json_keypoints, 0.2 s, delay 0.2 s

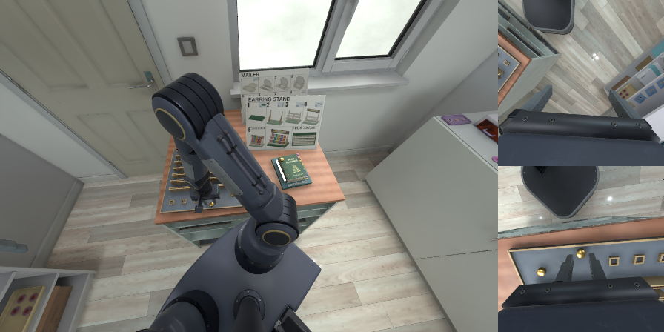R 345 -135 47, 0 0 -100, 66 76 0, 30. L 471 359 300, 0 0 -100, 0 100 0, 110. Base. Head -46 56. Camera 22 -50 756, 39 -40 -83, -72 -69 0
{"right": {"points": [345.3, -134.8, 167.3, 328.7, -153.9, 47.4, 361.1, -116.5, 47.1]}, "left": {"points": [471.3, 358.7, 420.5, 471.0, 423.6, 300.4, 471.0, 293.6, 300.5]}, "base": [0.0, 0.0, 0.000], "head": [-0.803, 0.975]}

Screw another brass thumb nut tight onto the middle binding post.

{"right": {"points": [345.5, -135.3, 161.3, 328.9, -154.4, 41.5, 361.3, -116.9, 41.2]}, "left": {"points": [471.2, 358.7, 420.4, 471.1, 423.7, 300.4, 471.1, 293.7, 300.4]}, "base": [0.2, 0.0, 0.000], "head": [-0.802, 0.975]}
